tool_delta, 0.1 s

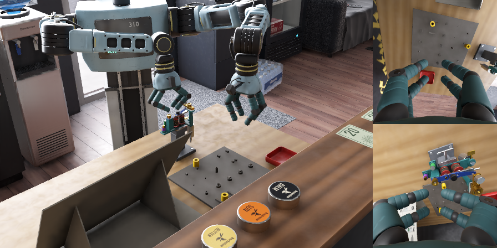R -69 640 1214, 9 98 -18, 90 0 44, 18, tips 19 -17 109, 19 17 109, -19 17 109, -19 -17 109. L 147 580 1065, -1 100 0, -79 0 62, 24, tips 19 20 131, 19 -20 131, -19 -20 131, -19 20 131. Base. Camera 1639, -1 49 87, 100 3 0

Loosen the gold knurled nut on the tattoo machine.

R500502504500500500501t500500500i500500500m500500500r500500500 L500500500500500500501t500500500i500500500m500500500r500500500
